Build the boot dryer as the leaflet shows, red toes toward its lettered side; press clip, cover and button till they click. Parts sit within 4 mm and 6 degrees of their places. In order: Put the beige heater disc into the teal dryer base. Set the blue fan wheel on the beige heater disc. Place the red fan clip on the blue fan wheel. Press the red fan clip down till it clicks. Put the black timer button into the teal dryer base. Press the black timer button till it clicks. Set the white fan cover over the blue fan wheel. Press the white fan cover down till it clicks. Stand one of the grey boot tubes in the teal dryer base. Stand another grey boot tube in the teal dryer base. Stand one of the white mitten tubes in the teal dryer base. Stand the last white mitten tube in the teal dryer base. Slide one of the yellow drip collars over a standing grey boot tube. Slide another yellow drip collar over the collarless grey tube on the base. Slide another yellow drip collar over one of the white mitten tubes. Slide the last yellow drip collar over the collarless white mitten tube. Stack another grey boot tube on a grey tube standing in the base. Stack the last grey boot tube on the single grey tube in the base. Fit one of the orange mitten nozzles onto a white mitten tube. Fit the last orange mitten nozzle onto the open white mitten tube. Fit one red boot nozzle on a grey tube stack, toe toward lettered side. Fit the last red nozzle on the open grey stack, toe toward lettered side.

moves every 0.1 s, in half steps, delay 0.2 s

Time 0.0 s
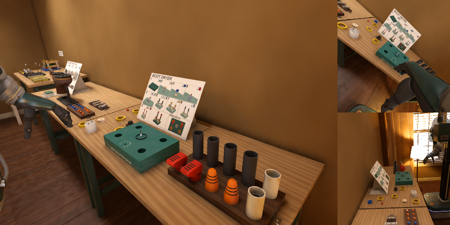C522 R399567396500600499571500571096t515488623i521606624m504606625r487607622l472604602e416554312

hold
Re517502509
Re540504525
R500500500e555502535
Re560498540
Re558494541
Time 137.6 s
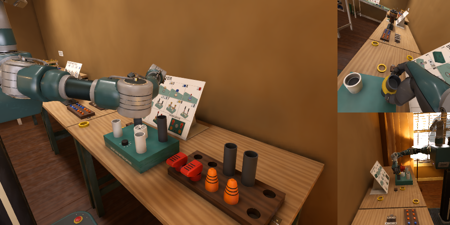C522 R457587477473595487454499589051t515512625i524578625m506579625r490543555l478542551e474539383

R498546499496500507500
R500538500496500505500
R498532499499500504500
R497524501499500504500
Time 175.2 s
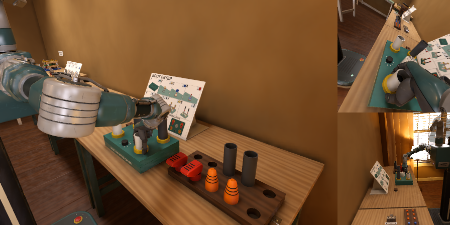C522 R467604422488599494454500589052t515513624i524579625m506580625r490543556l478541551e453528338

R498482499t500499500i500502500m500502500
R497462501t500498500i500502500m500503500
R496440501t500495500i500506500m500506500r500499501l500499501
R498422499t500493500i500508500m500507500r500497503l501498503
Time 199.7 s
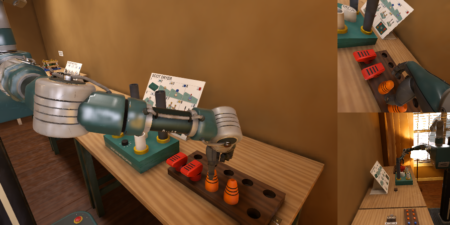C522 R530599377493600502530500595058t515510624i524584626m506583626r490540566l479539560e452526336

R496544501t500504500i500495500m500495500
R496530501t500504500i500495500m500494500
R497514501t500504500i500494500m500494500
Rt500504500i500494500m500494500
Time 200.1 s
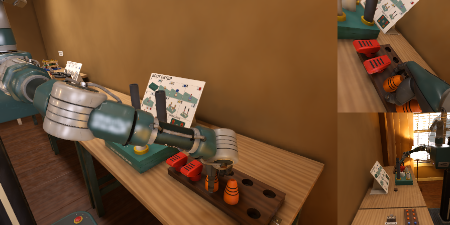C522 R530611377493600502531500595045t515516624i524577626m506575626r490540566l479539560e455530340

Rt500504500i500494500m500494500
Rt500501500i500494500m500497500
Ri500498499
R496494499t500509499i500496499m500495498r500500499l500500499
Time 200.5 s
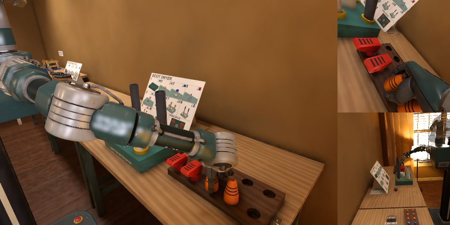C522 R530612377493600502531500595037t515518625i524570626m506570626r490540566l479539560e455531340

R496480499t501517497i499493498m500492497r500500497l501500497
R496460499t501516497
R496434501t501516496i499492498m500491497r500500497l501501497
R495416503t501516497r500500497l501501497
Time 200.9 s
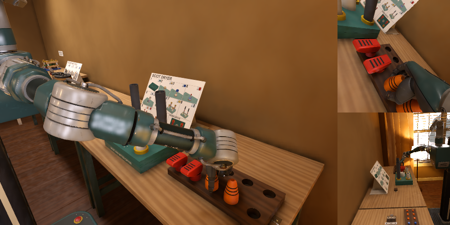C522 R530608377494600502531500595035t515519624i524570625m506569626r490540563l479539557e454529339

R492402506500498500500
R481396508500496500500r500500497l500500498
R456408520500492500500
R431426531500488500500r500501497l500500498
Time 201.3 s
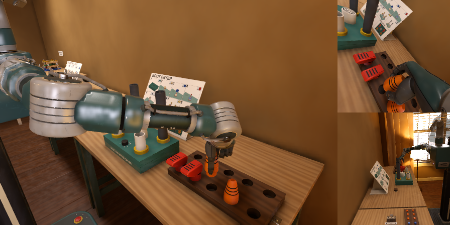C522 R529591378494600502530500595035t515519624i524569625m506569626r490540561l479540554e451526335

R413452542500484500500t501517496i499492498l500501498
R404474545499482502500t501520496i499491498m500490497e459486470
R399488548499480502500t502522495i499490498m500489496r499501498l500501499
R398492549502480501500l500501499
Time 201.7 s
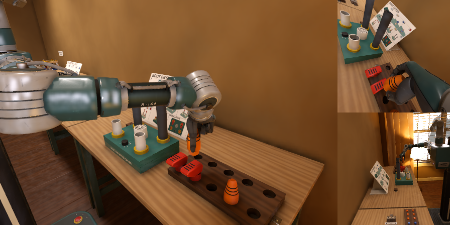C522 R511577386494600500519501598035t515520624i524569625m506569626r490541557l479541552e440519326

R399496552502482501500m499489496r500501499
R401496554502482501500r500502499
R404496558499480502500
R407494563499480502500
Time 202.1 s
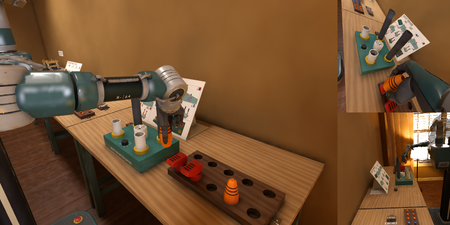C522 R492576395494600500507500600034t515520624i524569625m506569625r490542556l478541551e434517323

R411494568502480501500
R414496571502480501500
R419496577500480500500
R422494580499480502500
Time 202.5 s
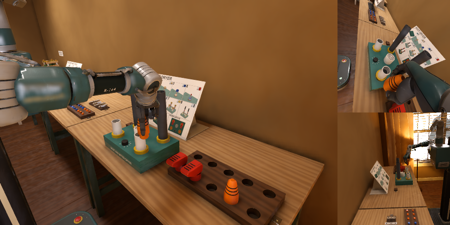C522 R470575411494600499490500599034t515520624i524569625m506569625r490543556l478542551e433515322

R427494586502480501500
R432494589502480501500
R435494591500480500500
R437496591500480500500
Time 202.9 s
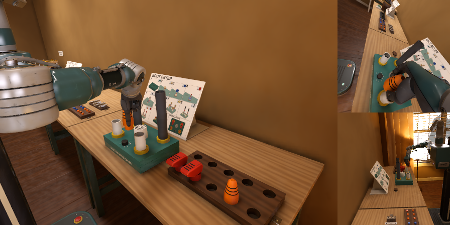C522 R455574429494600498475500597034t515520624i524569625m506569625r490543556l478542551e445521330

R440496590500480500500
R442498584500482500500e569534587
R450502570502486501500e550526579
R461508557502488501500e537522562
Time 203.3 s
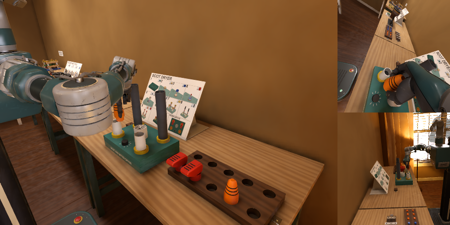C522 R442573448494600497461501592034t515520624i524569625m506569625r490543556l478542551e462531348

R471516537500492500500
R482518524500494500500
R491512510
R495504503
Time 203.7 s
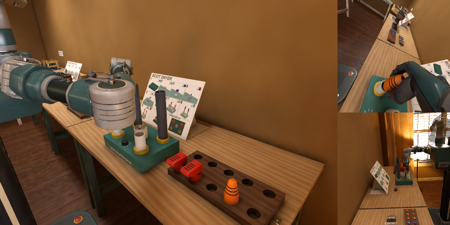C522 R436576457494600496455501589034t515520624i524569625m506569625r490543556l478542551e467534358

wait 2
Ri498489497
hold
R498500499
R498502499501500498500
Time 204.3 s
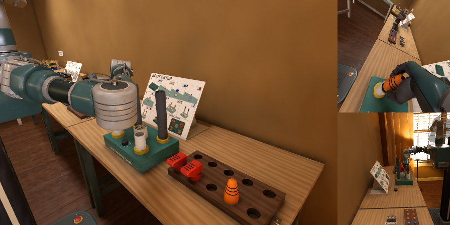C522 R436577458493600496454500589034t515520624i524569625m506569625r490543556l478542551e468535360

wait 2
R497498501
hold
R497500501
R497504503497500501500
R497506503
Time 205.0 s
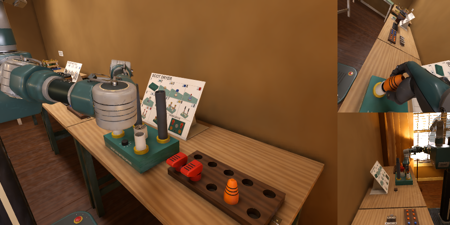C522 R436577458494600497454500589034t515520624i524569625m506569625r490543556l478542551e468535360

R497508503
R496508501
R496508499
R498510499
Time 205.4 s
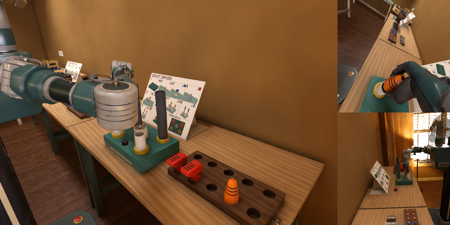C522 R436579458493600496454501589034t515520624i524569625m506569625r490543556l478542551e468536361

R497510501
R497508501
R497508501
R498510499
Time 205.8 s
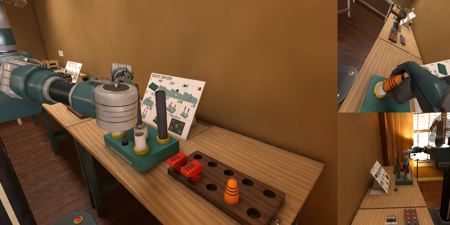C522 R436581458493600496454501589034t515520624i524569625m506569625r490543556l478542551e468537361

R498510499
R497508501
R496508501
R496508501
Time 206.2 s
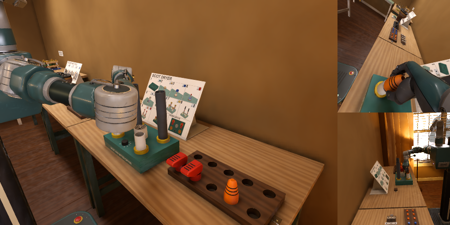C522 R436583458493600496454501589034t515520624i524569625m506569625r490543556l478542551e468537360

hold
hold
hold
Rt501511498i499495499m500495498
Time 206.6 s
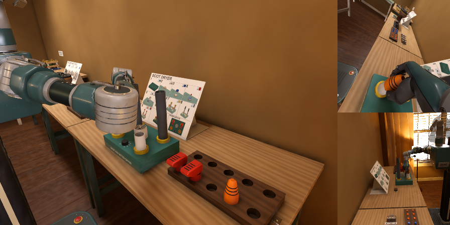C522 R436585458493600496454501589034t515520624i524569625m506569625r490543556l478542551e468538360

R498500499t499500500i500499500m500499500
Rt500499500i500501500m500501500
R498498499t500499500i500502500m500502500
R497482501t500499500i500502500m500502500
R497462501t500498500i500503500m500503500
R496438501t500493500i500509500m500510500r500498504l500499503
